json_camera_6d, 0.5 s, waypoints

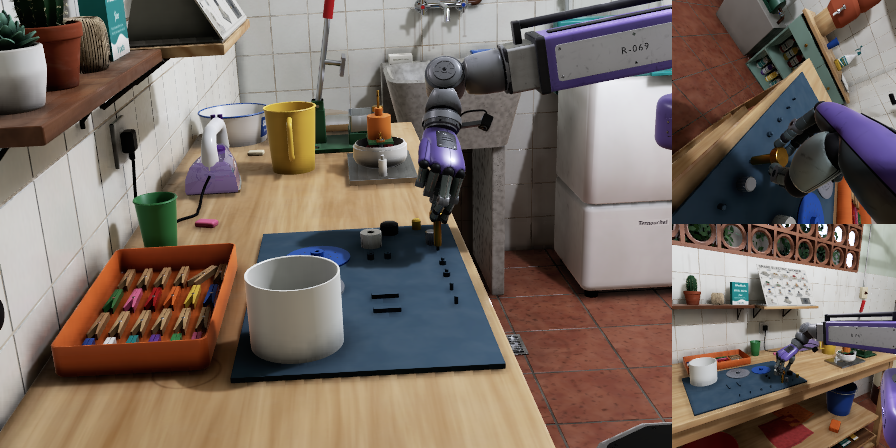R 169 -21 1405, -22 93 28, 11 31 -95, 18, tips 15 32 122, 23 65 122, 6 64 122, -8 28 68, -16 30 59. Base. Camera 513, -6 -95 -32
{"arm": {"position": [0.169, -0.021, 1.405], "rotation": [0.969, 0.179, 0.169, 0.108, 0.308, -0.945], "gripper": 0.018, "thumb": [0.015, 0.032, 0.122], "index": [0.023, 0.065, 0.122], "middle": [0.006, 0.064, 0.122], "ring": [-0.008, 0.028, 0.068], "little": [-0.016, 0.030, 0.059]}, "base": [0.000, 0.000, 0.000]}

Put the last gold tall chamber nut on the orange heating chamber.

{"arm": {"position": [0.154, -0.088, 1.482], "rotation": [0.974, 0.223, 0.036, -0.037, 0.317, -0.948], "gripper": 0.002, "thumb": [0.016, 0.045, 0.118], "index": [0.022, 0.059, 0.121], "middle": [0.006, 0.056, 0.120], "ring": [-0.008, 0.029, 0.062], "little": [-0.016, 0.031, 0.058]}, "base": [0.000, 0.000, 0.000]}
